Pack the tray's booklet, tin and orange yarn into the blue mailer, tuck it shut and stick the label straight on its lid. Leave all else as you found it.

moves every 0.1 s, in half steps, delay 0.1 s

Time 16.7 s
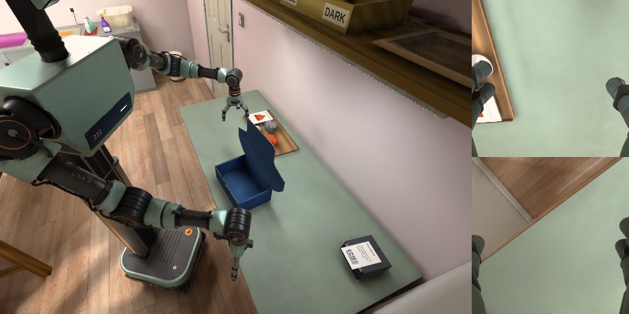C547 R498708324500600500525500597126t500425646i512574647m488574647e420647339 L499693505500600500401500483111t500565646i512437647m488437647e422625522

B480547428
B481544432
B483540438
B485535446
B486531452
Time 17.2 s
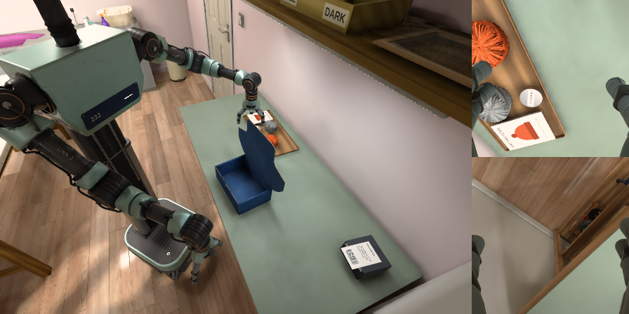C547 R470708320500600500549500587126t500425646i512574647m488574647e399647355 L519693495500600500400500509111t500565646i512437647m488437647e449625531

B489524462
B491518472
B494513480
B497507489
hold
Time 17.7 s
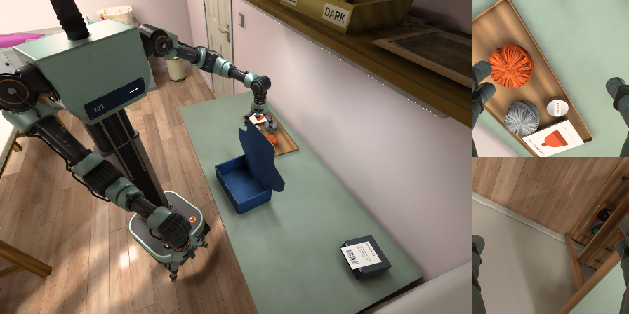C547 R456708321500600500560500580126t500425646i512574647m488574647e390647365 L528693487500600500403500522111t500565646i512437647m488437647e463625533

hold
hold
hold
hold
hold
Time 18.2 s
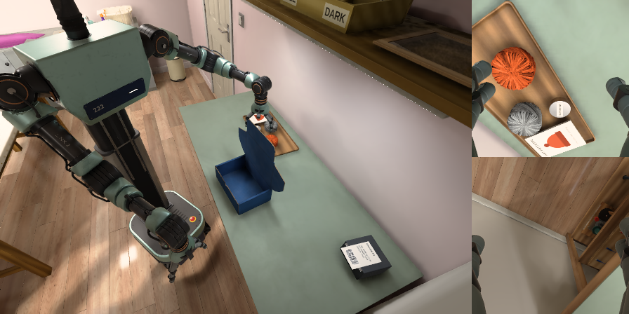C547 R456708320500600500561500579126t500425646i512574647m488574647e390647365 L528693486500600500403500523111t500565646i512437647m488437647e464625533

hold
hold
hold
L501500513500488500500t500501500i500499500m500499500
L504506530501474499500
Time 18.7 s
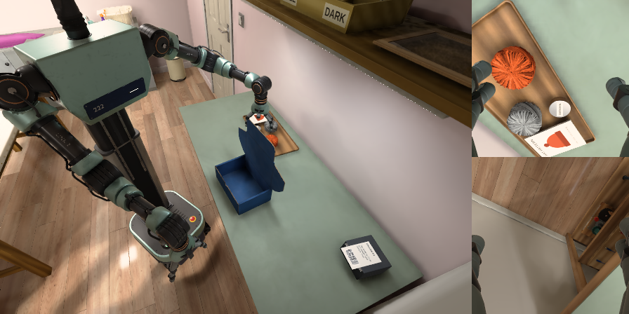C547 R456708321500600500561500579126t500425646i512574647m488574647e390647365 L528693487500600500403500523111t500565646i512437647m488437647e464625533

L509514552503456497500
L513518568501442496500
L516518579500430494500
L514518584500426494500
L513520585500422494500
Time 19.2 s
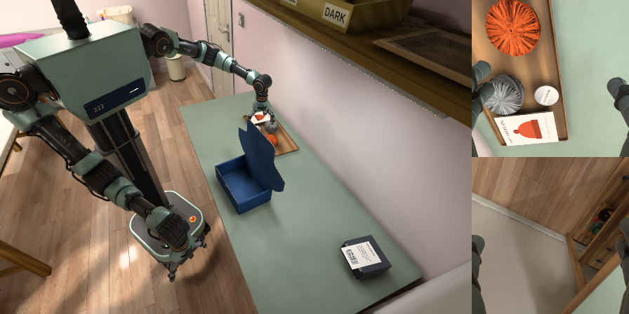C547 R456708321500600500561500579126t500425646i512574647m488574647e390647366 L532698501502600502402502479113t500566646i512436647m488436647e464617539

L512518581500424494500
R497498500 L509516581497424494500
L507516579497422494500
L504514579499424493500
L502516579497422491500
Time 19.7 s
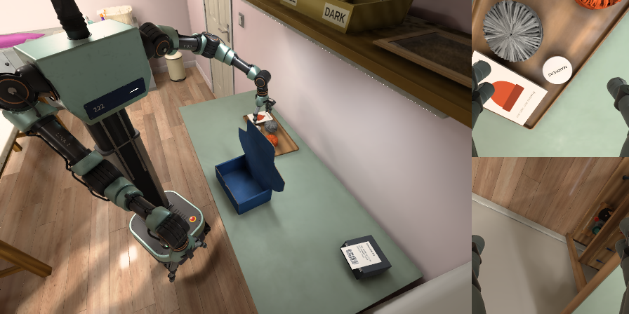C547 R456708321500600500561500579126t500425646i512574647m488574647e390647365 L536703523505600503440505420113t500566646i512436647m488436647e464610543

L500514578496424493500
L499516574494424491500
L496518571496428490500
L493518562496436490500
L494514548496448490500
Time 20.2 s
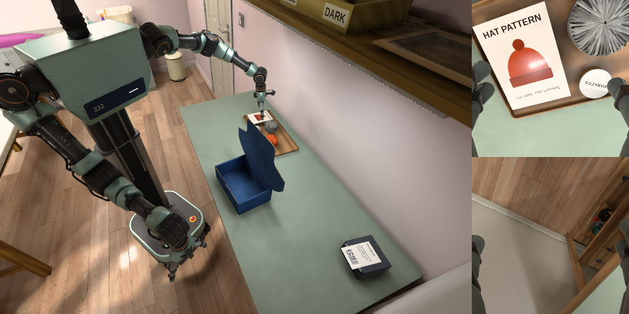C547 R456708321500600500561500579126t500425646i512574647m488574647e390647365 L537708544510599504506503400113t500566646i512436647m488436647e463608544

L495508530497466494500
L496504515500484497500
hold
hold
L496496499500500500500
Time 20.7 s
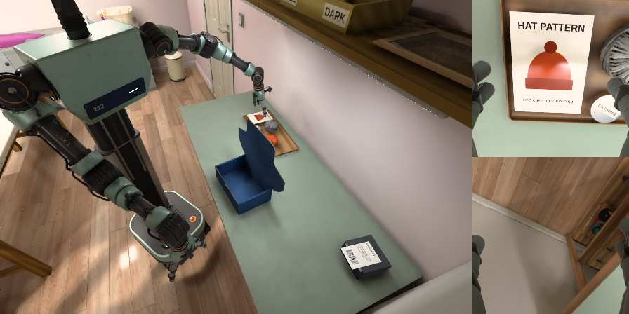C547 R456708321500600500561500579126t500425646i512574647m488574647e390647365 L536711551513599505533500406113t500566646i512436647m488436647e462610544

L497498500
L496512501
L497528503
L497542500
L497544500
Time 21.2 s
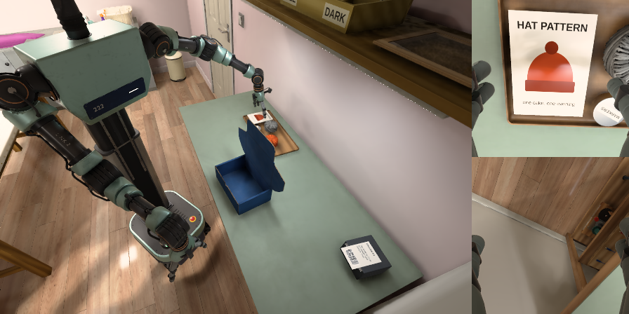C547 R456708321500600500561500579126t500425646i512574647m488574647e390647365 L536715552513599505533500406113t500566646i512436647m488436647e461615542

L497540500
L497532500
L497526500
L497522500
L496514499
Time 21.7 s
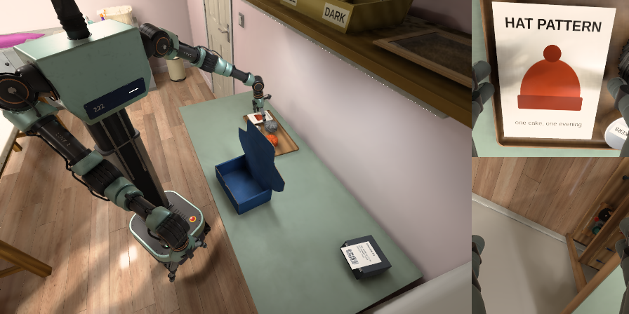C547 R456708321500600500561500579126t500425646i512574647m488574647e390647365 L536725552513599504533500406113t500566646i512436647m488436647e462626534

hold
hold
Lt500495500i500504500m500506501
Lt500494500i500505500m500507501
Li500505500
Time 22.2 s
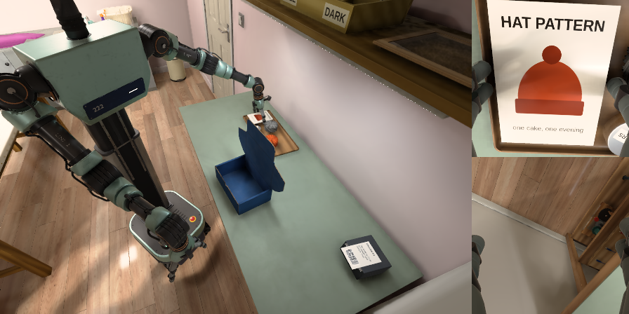C547 R456708321500600500561500579126t500425646i512574647m488574647e390647366 L536727552513599506533501406112t500565646i512436647m488435646e463628532

Li500499500m500507501
Li500499500m500507501
Lt500499500
Lt500498500
Lt500498500
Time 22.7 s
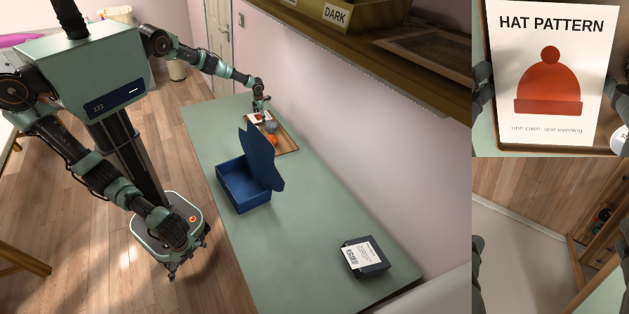C547 R456708321500600500561500579126t500425646i512574647m488574647e390647366 L536727552512599506533502406105t500560646i512438646m488438646e463628532

Lt500500501i500503501
Lt500499501i500504501
L497500497
L497492497t500499500
L497482497
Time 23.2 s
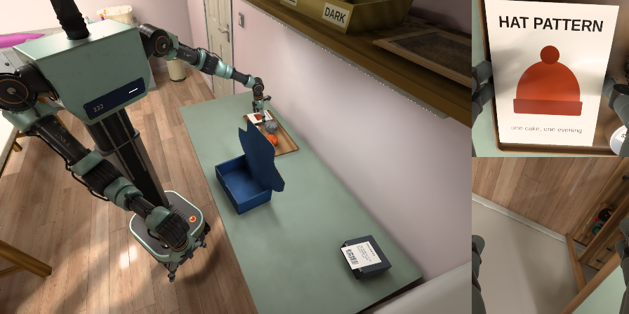C547 R456708321500600500561500579126t500425646i512574647m488574647e390647365 L536727552512599506533502406103t500558647i512439647m488438645e463628532

L499470499
L497458500t500498500m500502501
L494446500
L496436499
L497442500
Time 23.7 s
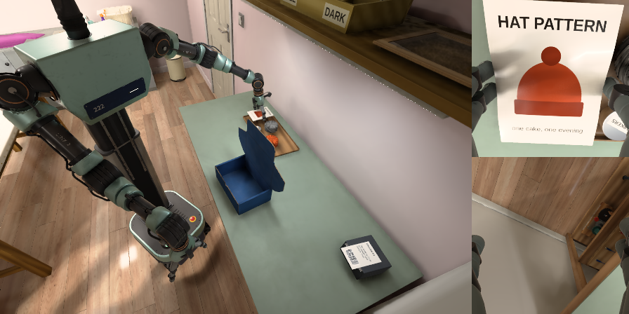C547 R456708321500600500561500579126t500425646i512574647m488574647e390647365 L536719552513599505533500406101t500559646i512441647m488441647e461620540

L496458499m500502500
L497476497i500502500
Lt500498500
hold
Li500502500
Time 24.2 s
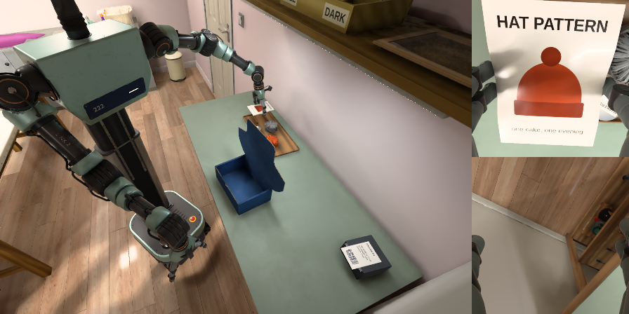C547 R456708321500600500561500579126t500425646i512574647m488574647e390647365 L536710551513599505533500406100t500558646i512441647m488442647e462608545

L496496499500502500500t500498500
L495494486501510501500m500502500
L492492469504522504500t500497500
L488488447508538506500i500502500
L484488432510550507500m500502500
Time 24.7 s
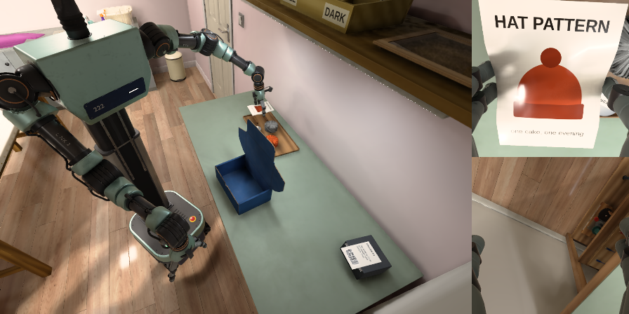C547 R456708321500600500561500579126t500425646i512574647m488574647e390647365 L536709548512599505525502403098t500557646i512442647m488442647e462607545

L477490422508556509500i500502500
L469494419507556507500t500498500i500502500m500502500
L460500419506556506500i500503500m500502500
L450504420503556506500t500497500m500502500
L442508423503554506500m500502500
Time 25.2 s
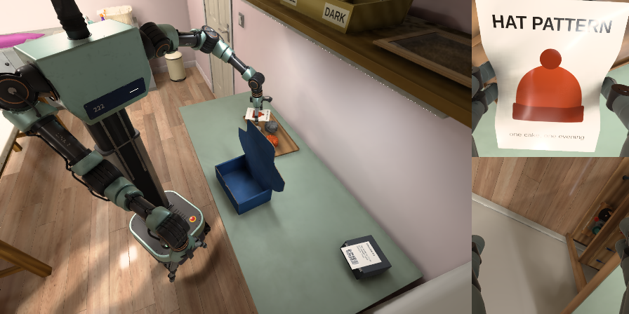C547 R456708321500600500561500579126t500425646i512574647m488574647e390647365 L530708528509599508476510403096t500556646i512443647m488444646e463604546

L435512427503552506500m500503500
L427514431501550504500i500502500
L425512434501546504500t500499500
L422510437500544506500
L419508437499542504500i500501500m500501500
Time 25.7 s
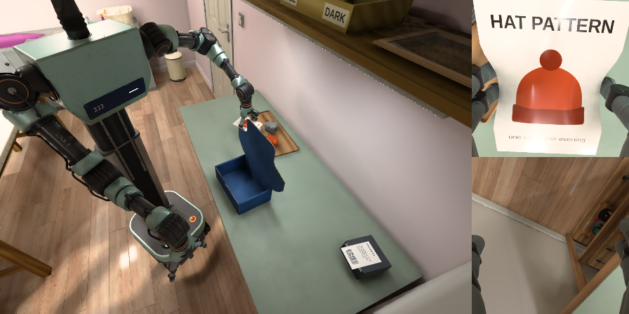C547 R456708321500600500561500579126t500425646i512574647m488574647e390647366 L513712509508599507434510425093t500555646i512444647m488445646e459608547

L419504439499538504500t500499500
L422500442499532504500t500500501
L422496439499530504500t500500501
L423490435497528503500t500499500
L433482431496522501500t500499499i500500501
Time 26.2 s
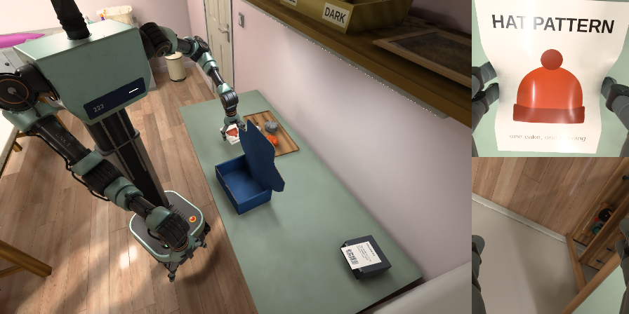C547 R456708321500600500561500579126t500425646i512574647m488574647e390647366 L492714492505600503412506452095t500557646i512444647m488445646e448618548

L439474426496516501500
L454468422494510500500t500499500i500501500
L467462415493506498500i500501499
L483458413492502497500
L497456411490498496500
